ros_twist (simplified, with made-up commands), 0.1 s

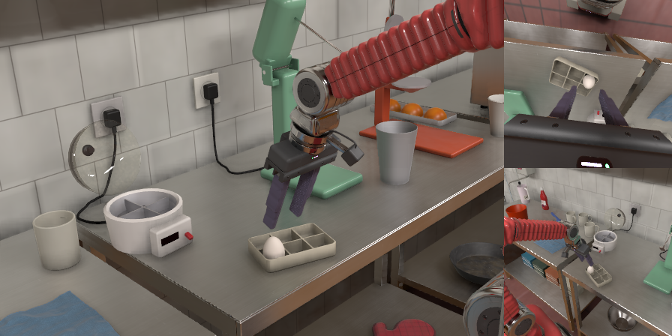R 471 44 118, 38 3 -92, -9 100 -1, 56. Camera -336 687 619, 76 -54 -37, -60 -80 -5

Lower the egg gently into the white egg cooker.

twist: {linear: {x: 0.015, y: 0.005, z: -0.040}, angular: {x: 0.00, y: 0.00, z: 0.00}}
gripper: {position: 0.053}
